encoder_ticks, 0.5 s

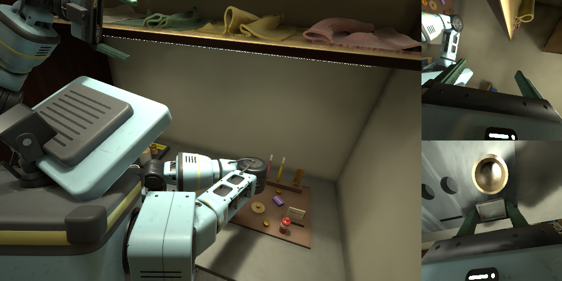R joints 104 44 -90 141 79 -92 118, 309 -154 40, 0 0 -100, -36 -93 0, 63. L joints 143 2 -44 66 -55 72 -102, 355 -129 647, -22 -92 -32, -4 -31 95, 110. Torso joints 415. Base. Camera -203 -317 734, 82 -2 -57, 0 -100 3
3235,2552,1029,3654,2945,1006,3391,63,3678,2075,1542,2800,1426,2865,889,110,415,0,0,2048

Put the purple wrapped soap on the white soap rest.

3256,2554,1052,3659,2983,994,3392,63,3678,2075,1542,2800,1426,2865,889,110,415,0,0,2048
